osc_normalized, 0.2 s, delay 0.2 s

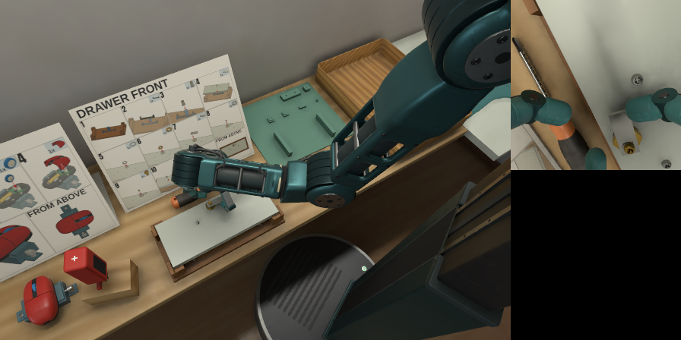R 398 99 61, -1 0 -100, -20 98 0, 49, tips 0 -31 136, 31 18 138, -27 16 137. Base. Camera 103 384 831, 28 -45 -85, -82 -57 3

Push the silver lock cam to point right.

[0.016, -0.008, -0.001, 0.000, 0.000, 0.000, 0.54, 0.000, 0.000, 0.000, -0.007, 0.000, -0.006, 0.000, 0.000, 0.000, 0.000, 0.000, 0.000]
